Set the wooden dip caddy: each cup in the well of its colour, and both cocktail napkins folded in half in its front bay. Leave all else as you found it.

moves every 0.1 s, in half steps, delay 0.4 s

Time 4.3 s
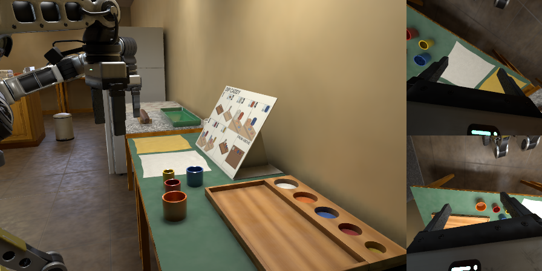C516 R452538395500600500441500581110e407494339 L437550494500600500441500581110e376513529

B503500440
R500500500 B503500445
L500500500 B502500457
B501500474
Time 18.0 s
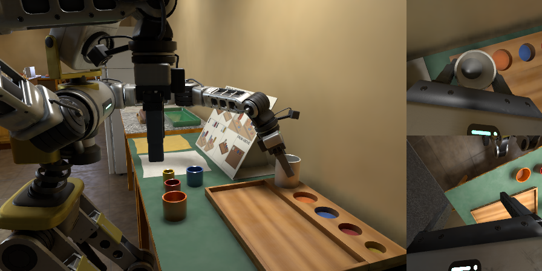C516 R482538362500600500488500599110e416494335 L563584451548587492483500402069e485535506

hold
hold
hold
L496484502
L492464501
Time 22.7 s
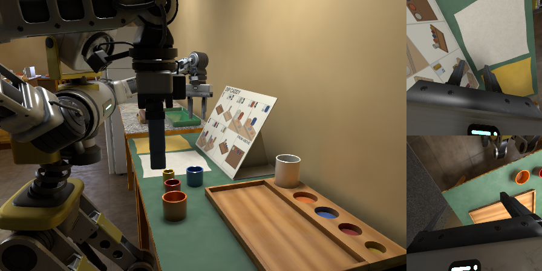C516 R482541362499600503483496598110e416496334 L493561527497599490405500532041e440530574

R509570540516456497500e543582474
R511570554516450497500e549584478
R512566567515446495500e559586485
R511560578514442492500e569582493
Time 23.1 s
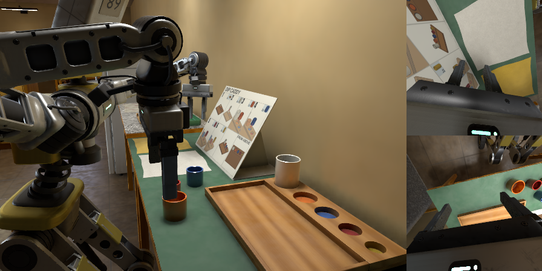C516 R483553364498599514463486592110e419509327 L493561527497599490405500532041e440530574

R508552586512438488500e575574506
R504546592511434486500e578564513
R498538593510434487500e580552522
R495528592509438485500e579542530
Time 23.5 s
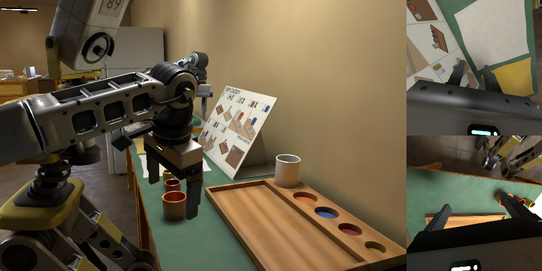C516 R485568377493597524431478569110e430527322 L493561527497599490405500532041e440530574

R492520585506440484500e577534536
R488516576503444483500e568524535
R487512565503452483500e557516536
R485508555503458488500e546510530
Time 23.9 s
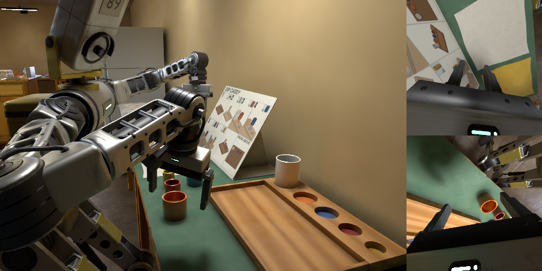C516 R485577397490596527405483525110e447541325 L493562527497599490405500532041e440530574

R486506543502466490500e538506527
R491504530500476491500e529502520
R495502518499486494500
R497500508501494497500
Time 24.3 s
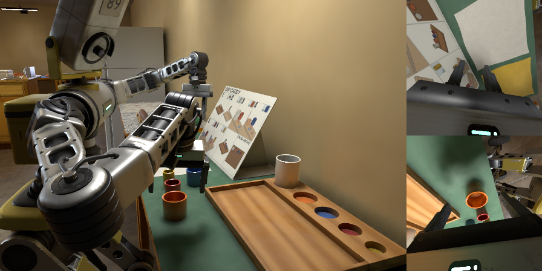C516 R483581413491596526401495485110e462547333 L493561527497599490405500532041e440530574

hold
hold
R500512500500500500482
R500528500
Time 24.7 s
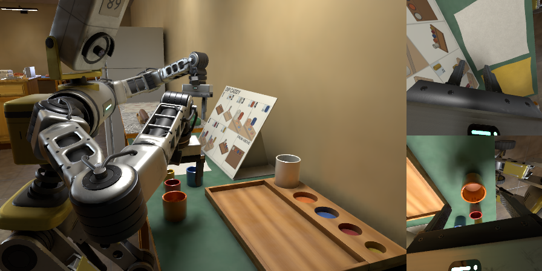C516 R481581419492597524405500469110e469548338 L493561527497599490405500532041e440530574

R500544500
R499550498
R499542498
R500528500498500501488
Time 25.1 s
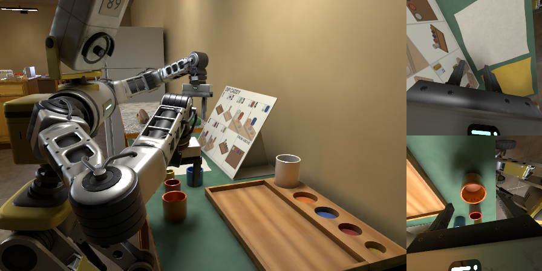C516 R481583419492597525405500469092e469549338 L493561527497599490405500532041e440530574

R500514500
R502506499500500500460
R500504500500500500460
R500504500500500500490
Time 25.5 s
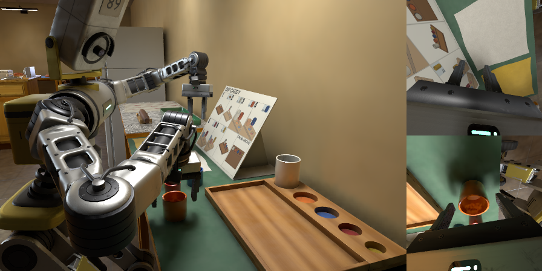C516 R481593419492597525405500469081e467552336 L493561527497599490405500532041e440530574

R500504500500500500490
R500504500500500500490
hold
hold
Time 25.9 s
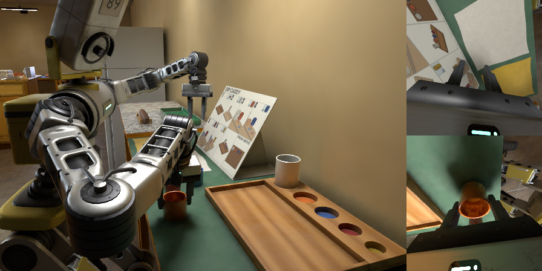C516 R481594419492597524405500469061e467553337 L493561527497599490405500532041e440530574

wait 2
R502486499
R509468500500504500500
R534452507500514500500
R561448510500524500500
R582464512500532500500
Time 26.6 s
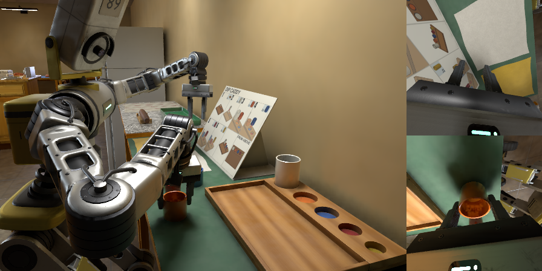C516 R481594419491597524405499469061e467553337 L493561527497599490405500532041e440530574

R592484514500538500500
R596492514500538500500
R595492512499538498500e531496530
R595492512499538498500e532492532
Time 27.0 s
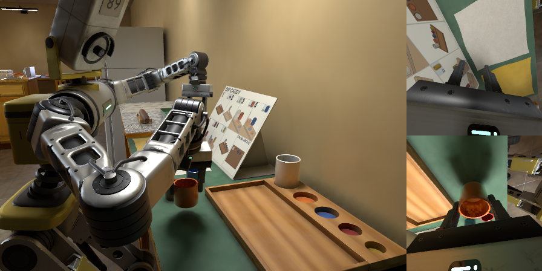C516 R491584420495597525402499481061e471551339 L493561527497599490405500532041e440530574

R595494512501540497500e531492536
R596494514501540497500
R595492512499538498500
R595492512499538498500
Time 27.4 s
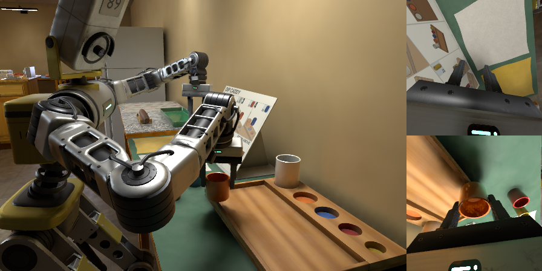C516 R511582423502597525401499510061e478550346 L493561527497599490405500532041e440530574

R595494512499538498500
R600496513499538498500
R604500513499536498500
R605508515501528497500
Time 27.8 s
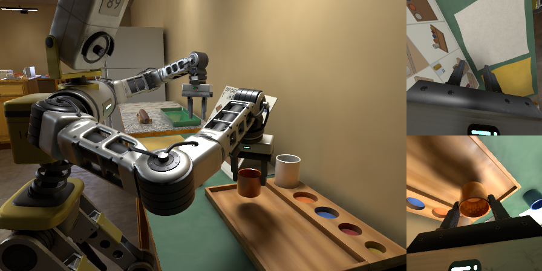C516 R532581425509597523408499538061e486549356 L493561527497599490405500532041e440529574

R601516514501518497500
R577518510499510498500
R548514505
R523508503
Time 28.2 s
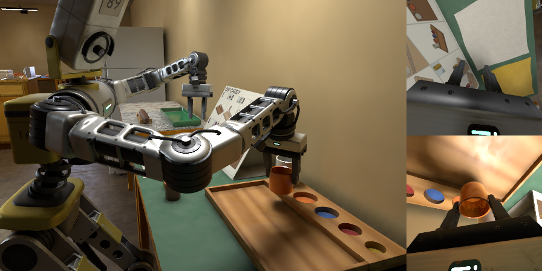C516 R554580428515597520422499562061e493546369 L493561527497599490405500532041e440529574

hold
hold
hold
R502514499
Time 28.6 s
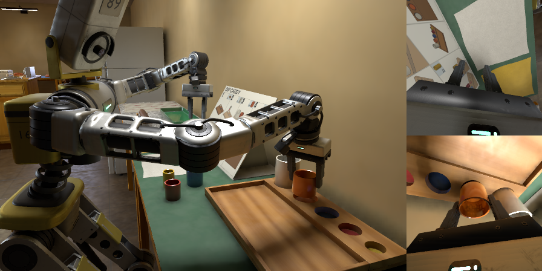C516 R568584430516597519426499567061e497543384 L493561527497599490405500532041e440529574

R504526500
R504532500
R503530501
R500522500
R499522498
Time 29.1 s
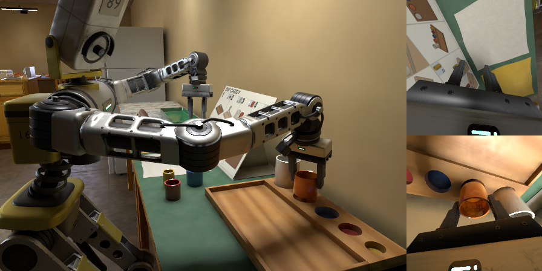C516 R569585430517597519426500567061e497544385 L493561527497599490405500532041e440529574

R499522498
hold
R499520498
R499510498
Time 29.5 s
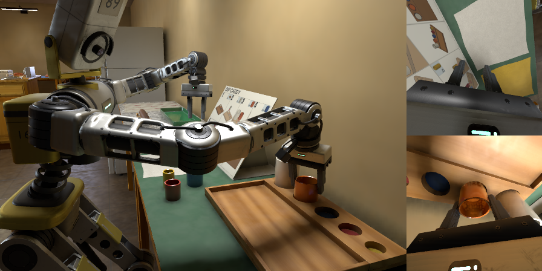C516 R569588431518597518426501567062e497546386 L493561527497599490405501532041e440529574

R499502498
R501500497
hold
R501506497
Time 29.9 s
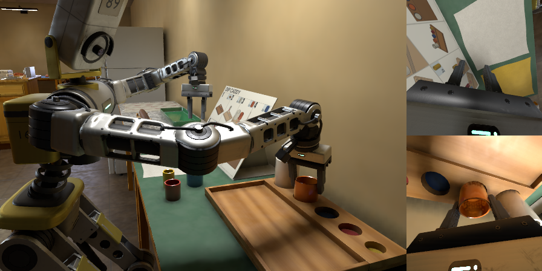C516 R569588431518597518426502567062e497546386 L493561527497599490405501532041e440530574

R501512497
R501518497
R501522497
hold
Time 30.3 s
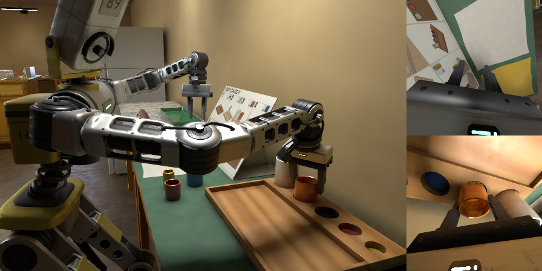C516 R569588431517597519425500567062e497545386 L493561527497599490405500532041e440530574

hold
R501510497
R499502498e497494493
R497500499
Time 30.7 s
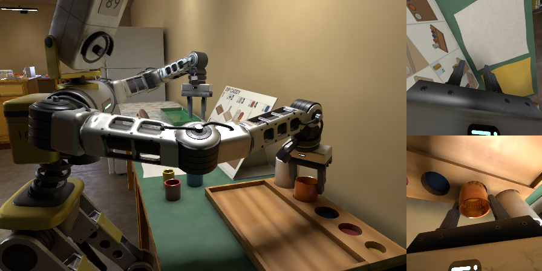C516 R569588431518597518426501567062e497546386 L493561527497599490405501532041e440529574

R496500500
R496506500
R498512501
R500516500
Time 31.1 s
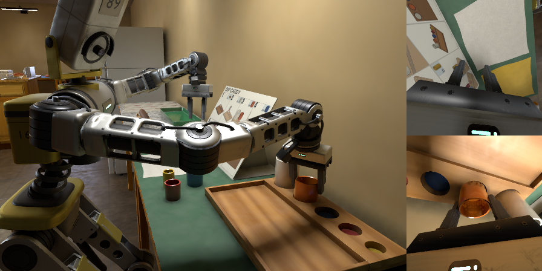C516 R569588431517597519425500567062e497545386 L493562527497599490405500532041e440530574

R500520500
hold
R498520501
hold
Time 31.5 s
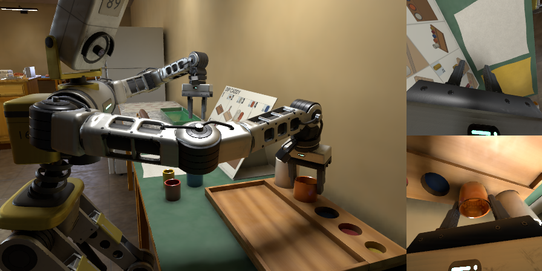C516 R569588431517597518426500567062e497545385 L493561527497599490405500532041e440530574

hold
R498508495
R499500494
R500498491
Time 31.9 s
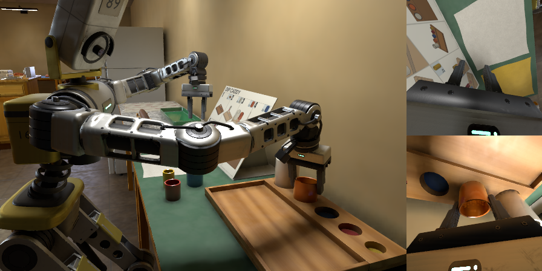C516 R569589431518597519426501567062e497545385 L493561527497599490405500532041e440530574

R503500492
R503504492
R503510492
R503512492
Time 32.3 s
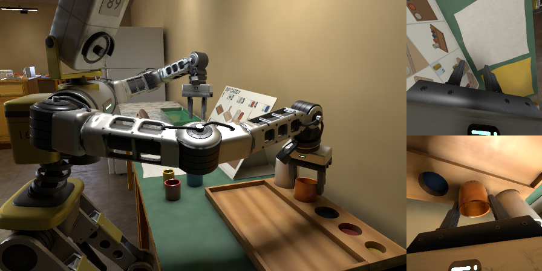C516 R569589431517597519426500567062e497545386 L493561527497599490405500532041e440530574

R503514492
R503516492
hold
hold
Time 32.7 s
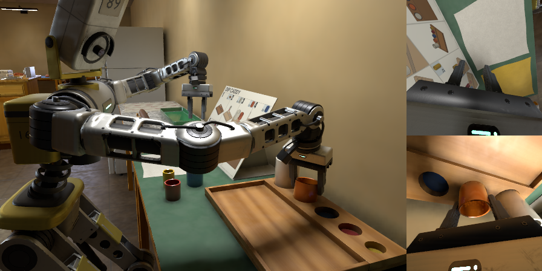C516 R569589431516597520425499567061e497545386 L493561527497599490405500532041e440530574

R502504495501500497500
R501496497506500493500
R502494499509500490500
R502494499510500487500
R500498500510500489500
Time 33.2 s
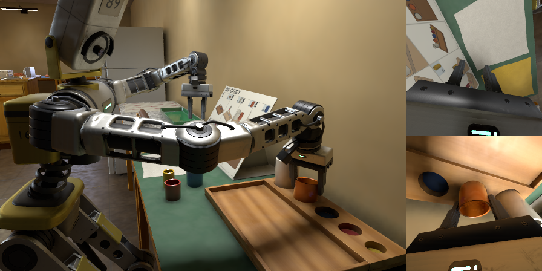C516 R570589431516597520425499567061e498545387 L493561527497599490405500532041e440530574

R499500498508500492500
R500500500505500496500
hold
hold
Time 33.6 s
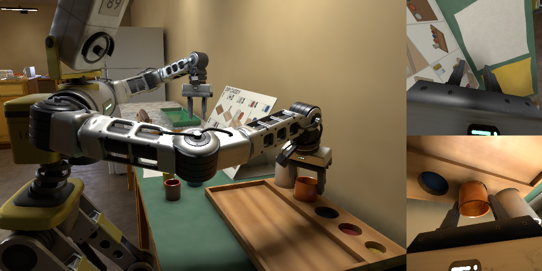C516 R570588431522594525425499567061e496548380 L493561527497599490405500532041e440530574

hold
hold
hold
R498498501
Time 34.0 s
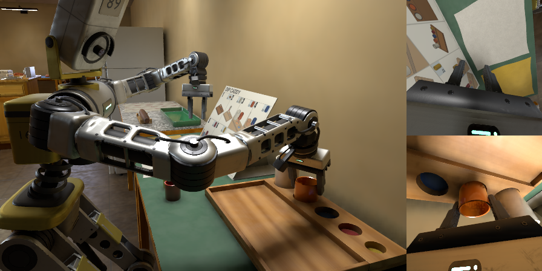C516 R570589431526592529425500567061e495550377 L493561527497599490405500532041e440530574

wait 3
R500504500
R500510500
R500514500
R500512500
hold
